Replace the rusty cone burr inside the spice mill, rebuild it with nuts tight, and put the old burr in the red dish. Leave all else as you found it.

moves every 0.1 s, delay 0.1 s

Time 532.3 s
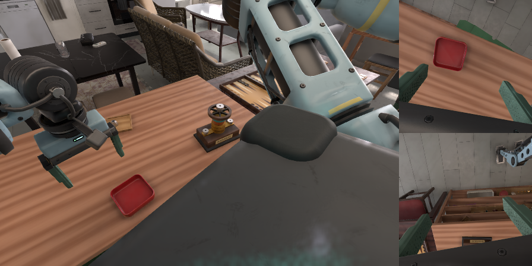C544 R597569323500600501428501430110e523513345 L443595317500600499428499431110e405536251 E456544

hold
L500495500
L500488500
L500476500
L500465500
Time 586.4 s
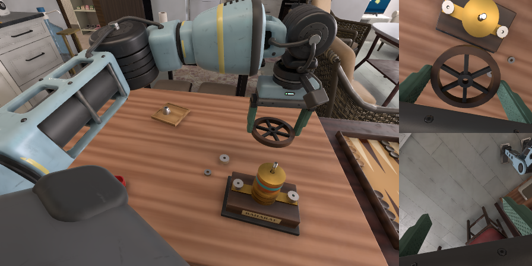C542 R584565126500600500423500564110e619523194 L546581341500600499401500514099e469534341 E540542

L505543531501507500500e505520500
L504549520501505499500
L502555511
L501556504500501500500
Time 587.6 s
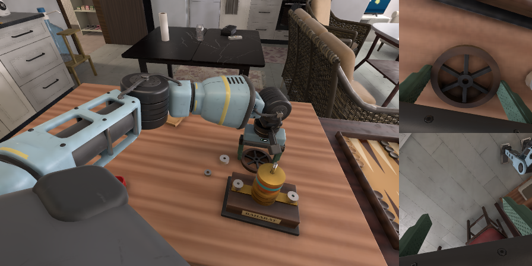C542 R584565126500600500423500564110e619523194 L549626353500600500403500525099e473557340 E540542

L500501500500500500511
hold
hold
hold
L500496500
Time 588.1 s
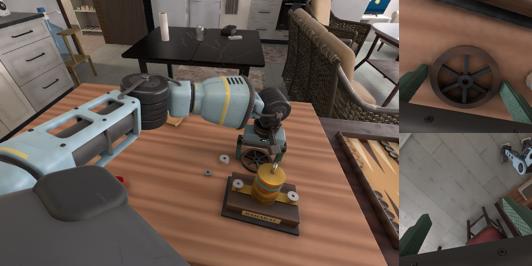C542 R584565126500600500423500564110e619523194 L548626353500600500403501525110e473557340 E540542

L500491500
L501482495501504500500
L503474488500511501500
L507470478500520500500
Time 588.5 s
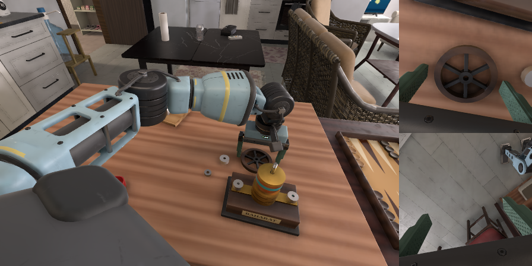C542 R584565126500600500423501564110e619523194 L549620351500600500404500529110e473555340 E540542

L510472467500529500500
L512475460500535500500
L514479457500538500500
L513482456500539501460
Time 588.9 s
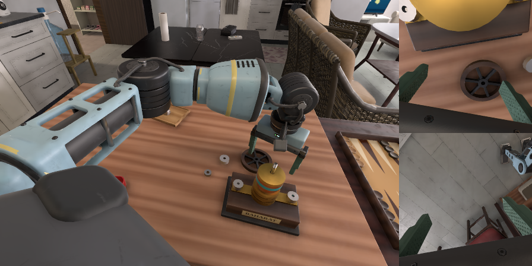C542 R584565126500600500423501564110e619523194 L553609337501600500427500568110e475550340 E540542

L513484455500540501460
L511487457500539500460e518490492
L509491461500536500460
L504497471500527500460
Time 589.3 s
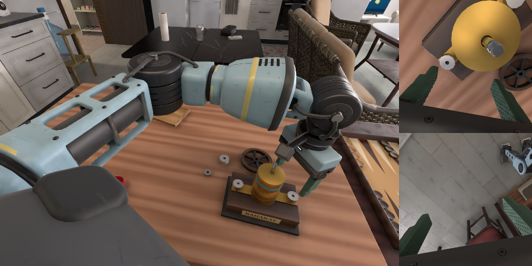C542 R584565126500600500423500564110e619523194 L558602318500600500477500597074e482546337 E540542

L499503484500516500467
L497506494500507500500
L498504498
hold
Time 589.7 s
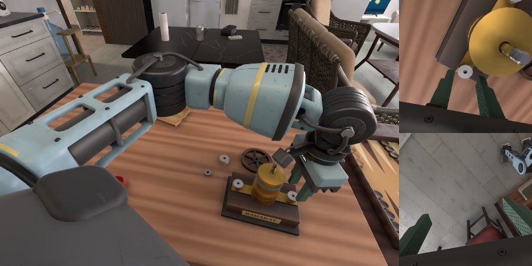C542 R584565126500600500423500564110e619523194 L558603312500600500499500600034e484545335 E540542

hold
hold
L500508501
L500515501
L500517500
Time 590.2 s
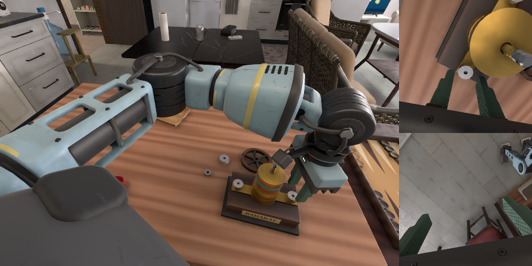C542 R584565126500600500423500564110e619523194 L558604312500600500499500600034e484546335 E540542

L501514500
L501509500
hold
hold
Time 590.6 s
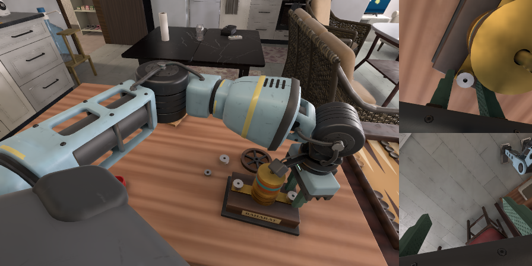C542 R584565126500600500423500564110e619523194 L558610312500600500498500600034e484549335 E540542

L499499500500500500466
hold
L500500500
hold
